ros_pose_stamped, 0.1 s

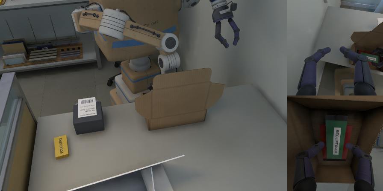R 427 -77 58, 0 0 -100, -96 27 0, 59, tips 0 -38 146, 0 37 147. L 449 200 303, 65 -1 -76, -1 -100 0, 24, tips 0 21 146, 0 -20 147. Base. Camera 1083 -511 832, -66 33 -67, 46 89 -2
right_pose: {position: {x: 0.4270, y: -0.0766, z: 0.0582}, orientation: {x: -0.605, y: 0.796, z: 0.000, w: 0.002}}
right_gripper: {position: 0.0587}
right_thumb: {thumb_x: 0.0000, thumb_y: -0.0380, thumb_z: 0.1462}
right_index: {index_x: 0.0000, index_y: 0.0373, index_z: 0.1465}
left_pose: {position: {x: 0.4485, y: 0.2000, z: 0.3033}, orientation: {x: 0.937, y: -0.007, z: 0.348, w: 0.002}}
left_gripper: {position: 0.0239}
left_thumb: {thumb_x: 0.0000, thumb_y: 0.0207, thumb_z: 0.1461}
left_index: {index_x: 0.0000, index_y: -0.0198, index_z: 0.1465}
base: {forward: 0.0000, left: 0.0000, turn_left: 0.000}

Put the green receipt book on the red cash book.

right_pose: {position: {x: 0.4207, y: -0.0904, z: 0.0928}, orientation: {x: -0.594, y: 0.804, z: 0.000, w: 0.001}}
right_gripper: {position: 0.0702}
right_thumb: {thumb_x: 0.0000, thumb_y: -0.0438, thumb_z: 0.1461}
right_index: {index_x: 0.0000, index_y: 0.0436, index_z: 0.1465}
left_pose: {position: {x: 0.4485, y: 0.2000, z: 0.3032}, orientation: {x: 0.937, y: -0.007, z: 0.348, w: 0.002}}
left_gripper: {position: 0.0238}
left_thumb: {thumb_x: 0.0000, thumb_y: 0.0209, thumb_z: 0.1461}
left_index: {index_x: 0.0000, index_y: -0.0196, index_z: 0.1470}
base: {forward: 0.0000, left: -0.0001, turn_left: 0.000}
